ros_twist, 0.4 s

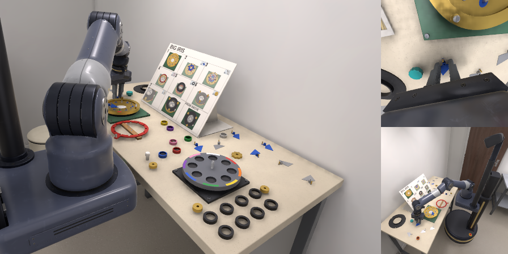R 417 578 14, -3 12 -99, -98 -22 1, 21. Base. Camera -108 -571 468, 59 68 -43, 78 -62 9

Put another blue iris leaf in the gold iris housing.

twist: {linear: {x: 0.000, y: 0.001, z: -0.001}, angular: {x: 0.00, y: 0.00, z: 0.00}}
gripper: {position: 0.002}
cmd_vel: {linear: {x: 0.000, y: 0.000}, angular: {z: 0.000}}
